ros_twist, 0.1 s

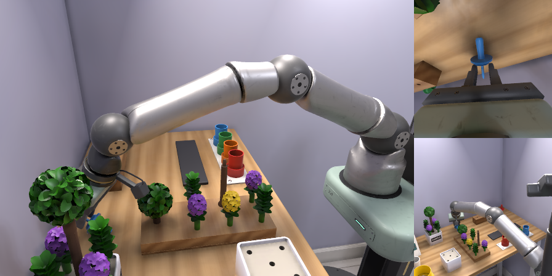R 811 96 39, 39 -16 -91, 36 93 0, 25. Base. Camera 648 626 462, -17 -89 -43, -98 18 1

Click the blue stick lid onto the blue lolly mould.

twist: {linear: {x: 0.000, y: 0.000, z: 0.000}, angular: {x: -0.01, y: -0.04, z: 0.00}}
gripper: {position: 0.001}
cmd_vel: {linear: {x: 0.000, y: 0.000}, angular: {z: 0.00}}
